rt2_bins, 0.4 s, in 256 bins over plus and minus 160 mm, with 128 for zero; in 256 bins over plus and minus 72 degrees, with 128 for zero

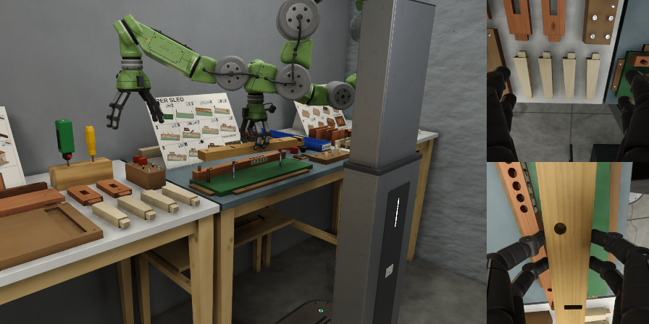R 324 113 126, 0 1 -100, -99 12 0, 43, tips 18 -29 146, 18 31 146, -18 30 146, -18 -29 146. L 410 528 243, 0 0 -100, 0 -100 0, 126, tips 18 74 147, 18 -74 147, -18 -74 147, -18 74 147. Base. Camera -621 1059 436, 70 -66 -27, -68 -73 1

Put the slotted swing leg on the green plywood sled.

0 125 128 125 128 128 128 198 128 128 128 128 128 128 128 128 128 128 128 128 128 128 128 128 128 128 0 128 128 128 128 128 128 128 128 128 128 128 128 128 128 128
